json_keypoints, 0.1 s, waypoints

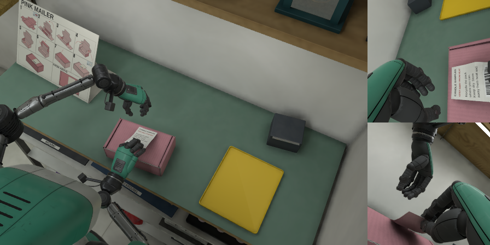R 475 48 126, 87 -4 -49, 49 -2 87, 0, tips 15 40 124, 20 50 125, 4 52 126, -12 48 121, -28 48 110. L 579 92 155, -4 7 -100, -55 83 9, 25, tips 15 -27 125, 21 -67 125, 4 -66 126, -12 -68 121, -28 -69 109. Base. Camera -11 -346 1208, 50 21 -84, 40 -91 1
{"right": {"points": [370.7, 52.2, 184.5, 470.2, 47.9, 116.9, 480.1, 47.6, 134.3], "thumb": [14.5, 40.0, 124.0], "index": [20.5, 49.8, 125.3], "middle": [4.0, 52.5, 125.7], "ring": [-12.0, 47.5, 121.3], "little": [-27.7, 48.5, 109.5]}, "left": {"points": [584.6, 82.8, 274.8, 567.3, 110.3, 157.2, 591.7, 73.0, 153.4], "thumb": [15.0, -26.8, 124.5], "index": [20.6, -66.6, 125.4], "middle": [3.7, -66.5, 125.5], "ring": [-12.4, -67.5, 121.3], "little": [-27.7, -69.3, 109.4]}, "base": [0.0, 0.0, 0.000]}

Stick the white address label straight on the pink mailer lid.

{"right": {"points": [364.1, 53.8, 164.6, 463.4, 50.4, 96.5, 473.7, 50.2, 114.6], "thumb": [16.7, 51.6, 120.0], "index": [20.0, 45.7, 123.3], "middle": [4.3, 48.7, 123.9], "little": [-27.7, 49.3, 109.5]}, "left": {"points": [584.0, 82.8, 275.1, 567.0, 110.3, 157.3, 592.0, 72.8, 153.6], "thumb": [14.1, -25.8, 123.3], "middle": [3.7, -66.4, 125.6], "ring": [-12.4, -67.6, 121.2], "little": [-27.7, -69.4, 109.4]}, "base": [0.0, 0.0, -0.001]}
